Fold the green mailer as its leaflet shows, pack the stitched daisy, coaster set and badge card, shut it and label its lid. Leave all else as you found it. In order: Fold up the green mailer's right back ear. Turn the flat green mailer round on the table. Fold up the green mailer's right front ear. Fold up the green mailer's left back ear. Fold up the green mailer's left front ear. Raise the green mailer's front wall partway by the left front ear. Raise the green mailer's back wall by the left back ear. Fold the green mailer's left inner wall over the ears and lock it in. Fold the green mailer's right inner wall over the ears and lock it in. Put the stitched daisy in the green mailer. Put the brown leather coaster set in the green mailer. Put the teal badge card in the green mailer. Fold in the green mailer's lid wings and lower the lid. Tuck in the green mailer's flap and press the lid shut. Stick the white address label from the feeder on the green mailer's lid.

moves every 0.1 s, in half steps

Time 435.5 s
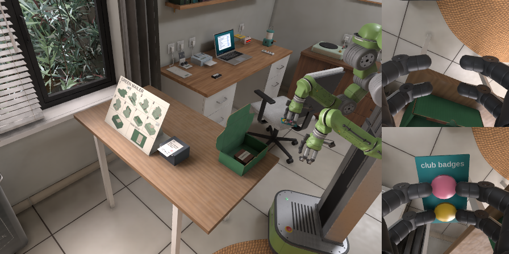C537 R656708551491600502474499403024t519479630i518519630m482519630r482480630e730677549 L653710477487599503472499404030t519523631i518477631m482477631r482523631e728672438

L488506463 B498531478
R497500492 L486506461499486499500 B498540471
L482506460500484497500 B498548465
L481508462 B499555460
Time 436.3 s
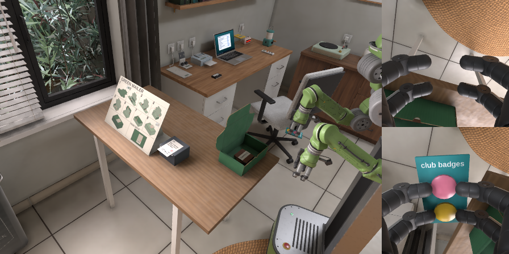C537 R657708525494600504455501410024t519479630i518519630m482520630r482480630e736677509 L637711450490599505460501408030t519523631i518477631m482477631r482523631e712672401

L547496501499506504500 B518593440
L535502496500514503500 B521595443
L484524510498512496500 B508590451
R454524531 L461524535 B495577464
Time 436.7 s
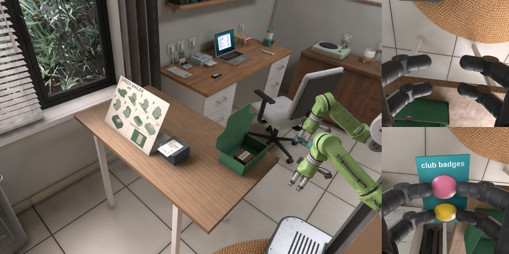C537 R656706502492599507441501419024t519479630i518519631m482520631r482480630e725678478 L625710433488599509441500419030t519523631i518477631m482477631r482523631e677673375

L497506543 B496561464
R532506521 L534490525500500503500 B495546464
L538488502 B495534471
L514498493 B495526478
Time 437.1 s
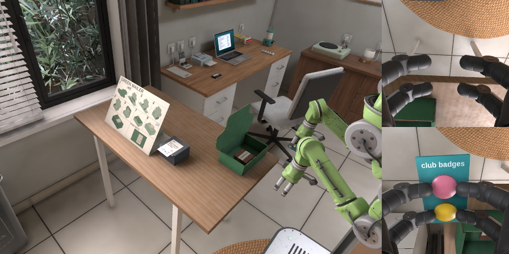C537 R651707492493600505433499426024t519479630i518519631m482520631r482480630e716678455 L614709427489599509433499426030t519523631i518477631m482477631r482523631e655673357

B497518484
B499511491
hold
hold
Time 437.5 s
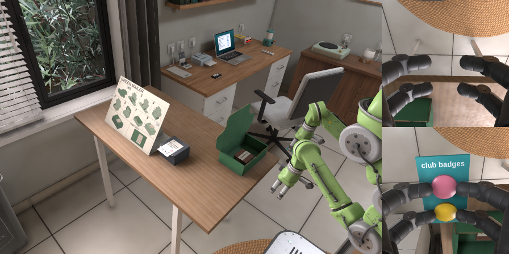C537 R648708489494600506431500428024t519479630i518519631m482520631r482480630e714678450 L609710425491599509431500428030t519523631i518477631m482477631r482523631e651673354

hold
hold
hold
L497504500
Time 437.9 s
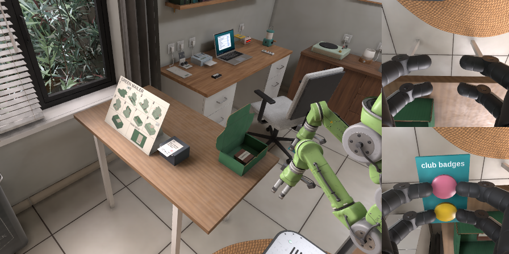C537 R649707489493600506431500428024t519479630i518519631m482520631r482480630e715678450 L611710425490599509431500428030t519523631i518477631m482477631r482523631e651673354

hold
hold
hold
hold
